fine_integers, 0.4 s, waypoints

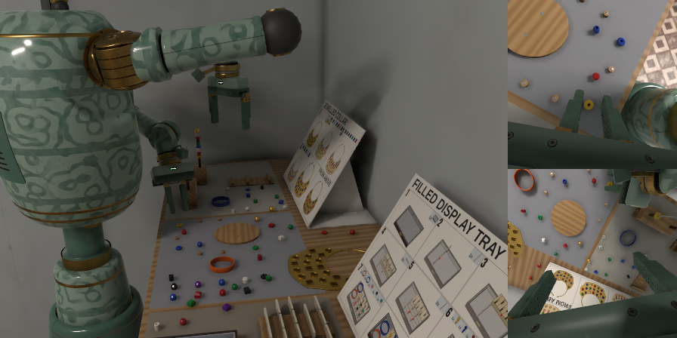R 364 -183 286, 0 0 -100, 0 100 0, 110. L 233 -100 58, -20 -46 -87, -92 38 2, 26. Base. Camera -505 -1140 591, 67 67 -32, 70 -71 -4
36391,-18288,28647,1,-31407,1,11000,23334,-10040,5763,14917,-22166,3785,2608,0,0,0

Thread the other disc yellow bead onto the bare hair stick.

36409,-18301,28632,-3,-31410,-3,11000,23224,-9696,1676,15348,-21969,3971,2608,2,-1,3
